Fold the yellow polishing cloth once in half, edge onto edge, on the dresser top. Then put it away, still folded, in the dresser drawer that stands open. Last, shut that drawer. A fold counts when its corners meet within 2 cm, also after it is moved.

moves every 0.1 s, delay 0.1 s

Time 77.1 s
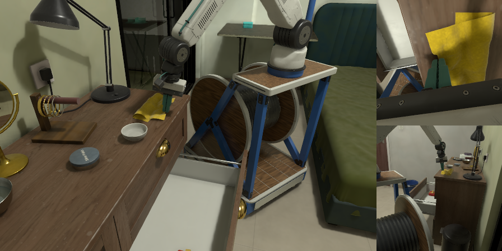C532 R479620468479598504404479518001

R498493500504502518500
R499493499504502518500
R499493500505503518500
R498493500505503518500
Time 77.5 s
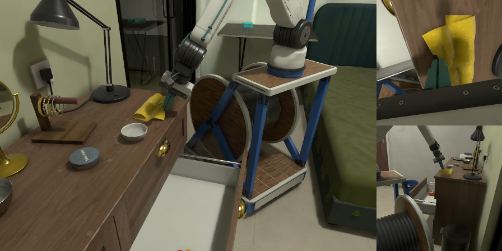C532 R478617468452587512415450519001

R497493500504503518500
R496493500504503518500
R492493498504504515500
R484494496503505511500
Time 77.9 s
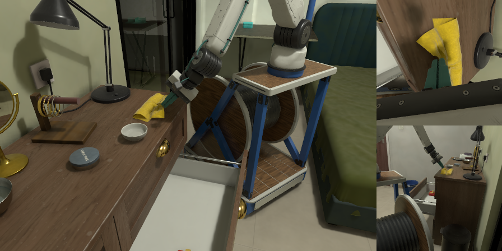C532 R476614468432571519432429519001

R478496495502507508500
R476499495502507507500
R481505496502506504500
R490512498499503498500
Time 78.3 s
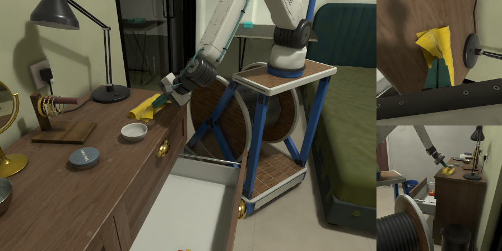C532 R467614465428563528441423523001

R497515499498501495500
R501513499498500495500
R503510499498500496500
R502504500
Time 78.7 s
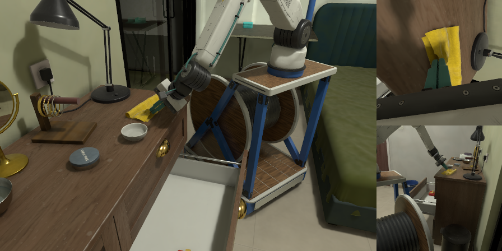C532 R466619465433569527436428526001

hold
hold
hold
R501500500498500496500
R502501500496500491500
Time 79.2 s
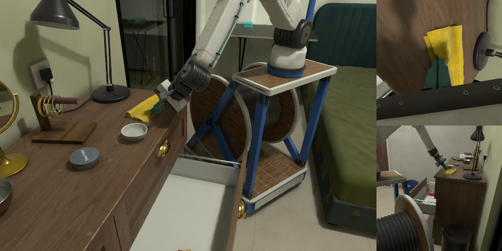C532 R467620465434570527435429526001

R502501501495500488500
R502502501494500486500
R503501501494500484500
R503500500494500484500
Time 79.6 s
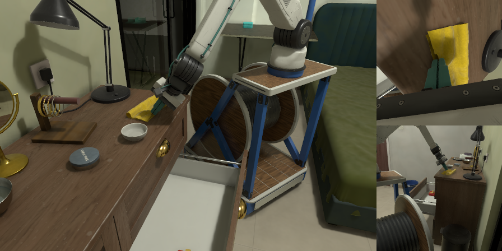C532 R468621465449584521422445531001

R503500500493500485500
R503501500493500485500
R503500499494500486500
R503500499495500489500
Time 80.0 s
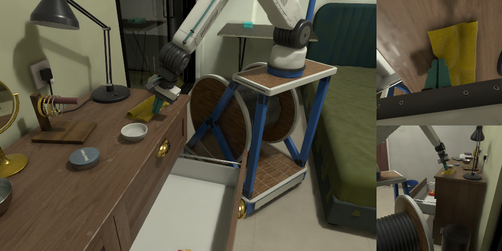C532 R469621465470595512412468535001

hold
R501500500499500498500
hold
hold
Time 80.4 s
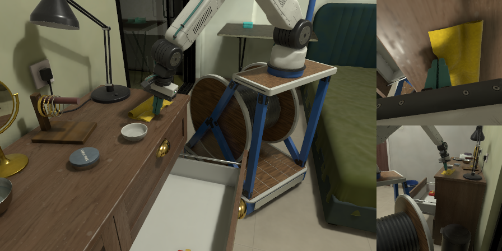C532 R470621465478597509410476536001

R500500501500500500517
hold
hold
hold
hold
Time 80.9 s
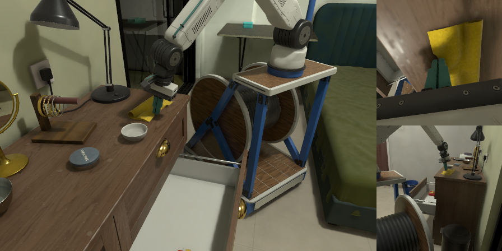C532 R470621465478597509410476536004

hold
hold
R501496500
R501490500500500498500
R502483500499500497500
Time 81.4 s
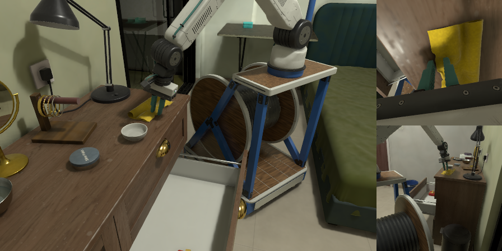C532 R470619465478597509410477536018

R502479500498500496500
R502479508498500495500
R502483520498500494500
R502485533497500493500
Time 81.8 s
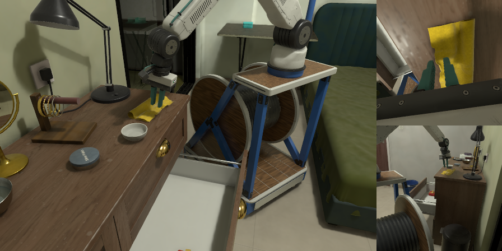C532 R471611467485599506408484537018

R501487543497500493500
R501488545497500493500
R501489541497500493500
R501492531498500495500
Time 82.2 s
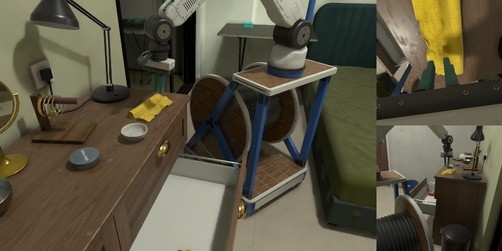C532 R471605486496600501407495537018

R501495519499500497500
R500498509
R500499503
hold
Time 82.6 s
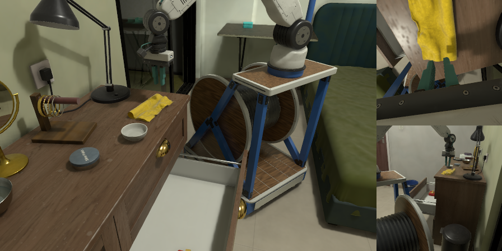C532 R471603493500600500407500537018

hold
R503503499
R507507498501501500500
R513513496501502500500
R519519495500502501500
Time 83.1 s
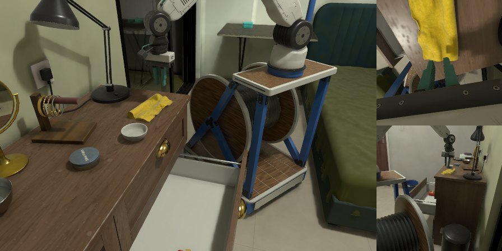C532 R473605492500600501408499538018

R520522494500503501500
R519522494501503501500
R514519496
R508515498500501501500
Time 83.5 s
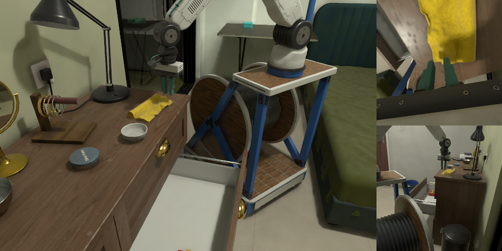C532 R482615490498600502409498542018

R504514499
R503513499
R501511500
R501509500
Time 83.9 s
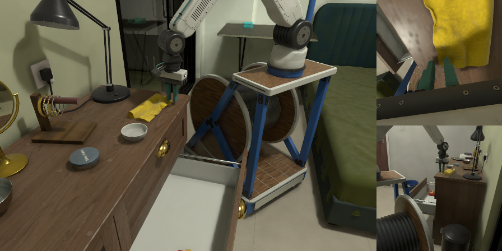C532 R484621489497600501409497542018

hold
R500501500
hold
hold
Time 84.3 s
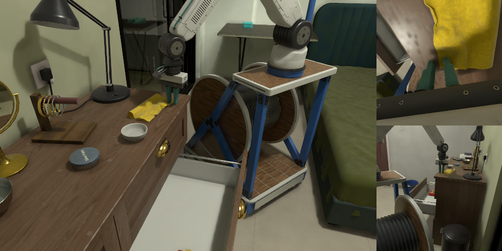C532 R484623489497600501409497542018

R500501500500500500482
hold
hold
hold
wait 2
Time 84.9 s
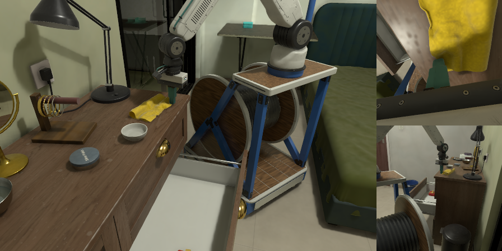C532 R484623489497600502409497542000

R500500500
R500497500502500504500
R500493501504500509500
R500492502506500513500
R499493503507500515500
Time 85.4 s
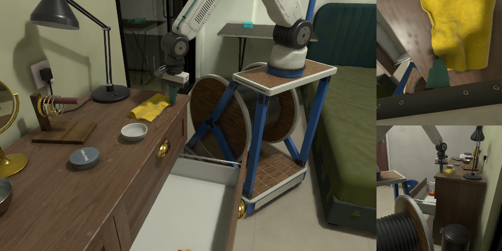C532 R483621490488599506410487542000

R498494502508500516500
R496496503508500515500
R494497505506500513500
R493499509505500510500
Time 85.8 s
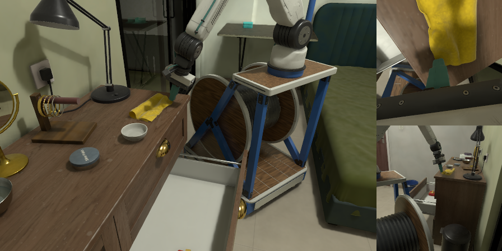C532 R482619491465592516416462539000

R495502507501500501500
R498505504496500492500
R499505502494500489500
R500504500495500490500
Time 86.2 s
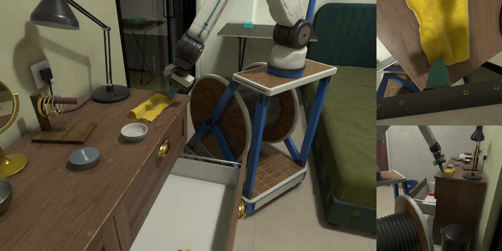C532 R480620494468593515415464539000

R501503500497500494500
hold
R500500500500500499500
hold
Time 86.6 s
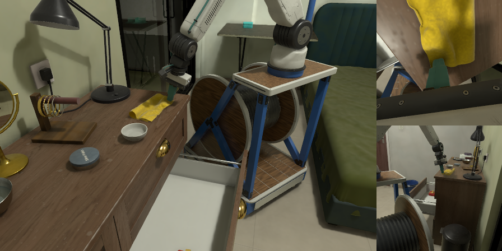C532 R481621493475596512413472541000

hold
R500497501499500498500
R500493501497500495500
R499488501496500492500
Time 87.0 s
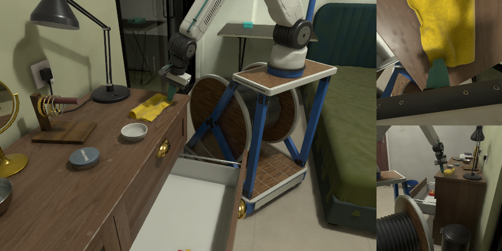C532 R480620494477597511412475541000

R497484500495500489500
R491485501494500488500
R487488501495500489500
R489492501496500492500
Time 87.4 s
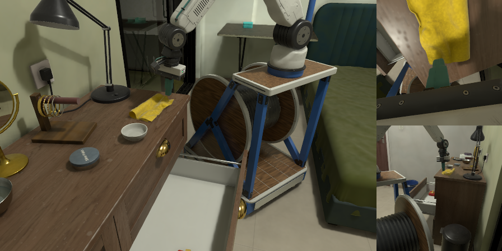C532 R478614494491600504410490542000

R493495500497500495500
hold
R499500500
hold
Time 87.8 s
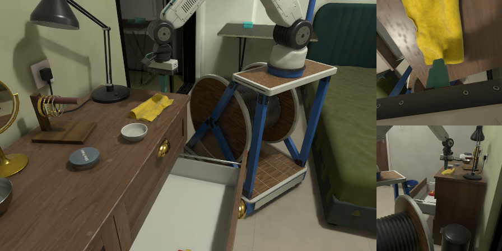C532 R475612494500600500409500542000

hold
R500500500500500500533
hold
hold
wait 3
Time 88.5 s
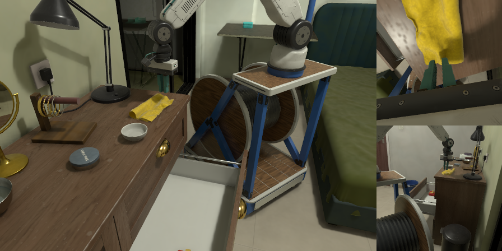C532 R475612494500600500409500542033

hold
R500504501
R500509501
R500513501
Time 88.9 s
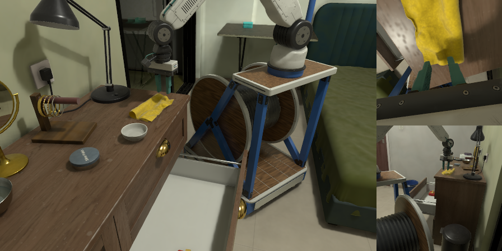C532 R475614494500600500409500542033

R500515501
R500515501
R500514501
R500512500
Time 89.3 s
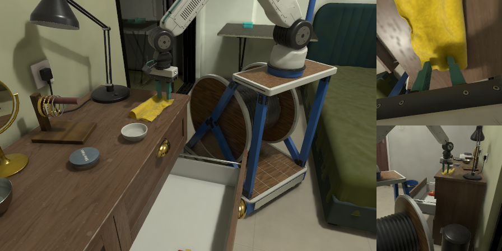C532 R475621495500600500409500542033

R500509500
R500505500
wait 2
R500502500500500500490
R500502500500500500490
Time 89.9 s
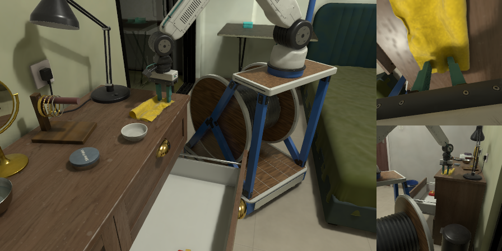C532 R475623494500600500409500542033

R500502500500500500490
R500502500500500500490
R501502500500500500490
R501502500500500500490
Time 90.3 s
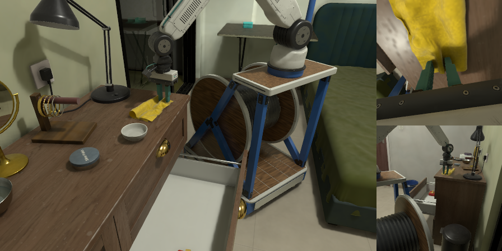C532 R475623494500600500409500542013

R500502501500500500493
R500502501500500500493
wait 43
R500500500
R500496500
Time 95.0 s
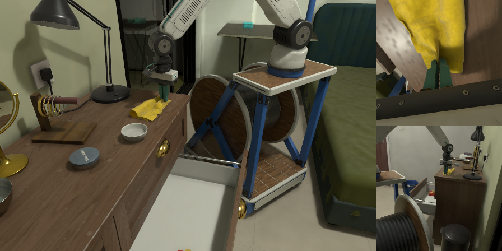C532 R475623495500600500409500542004

R500490499
R499484498
R499484498
R499488499
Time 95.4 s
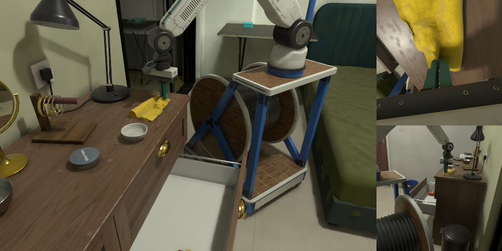C532 R475618494500600500409500542004

R500494499
hold
R500499500
hold
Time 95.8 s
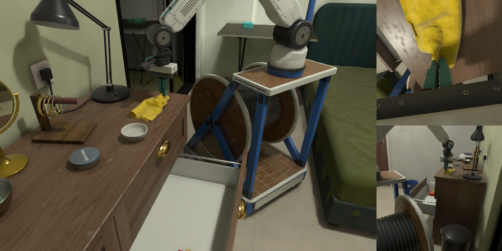C532 R475615494500600500409500542004

hold
R499497499
R499493498
R498485495
R496477492
